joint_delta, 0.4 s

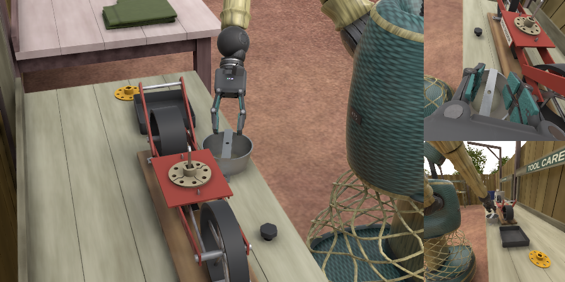R joints 149 39 26 141 -26 -2 134, 533 -43 123, 25 70 -67, 94 -33 0, 48. Torso joints 438. Camera 858 1092 861, -20 -81 -55, -97 24 0

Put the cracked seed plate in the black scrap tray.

R506397580448585507550503
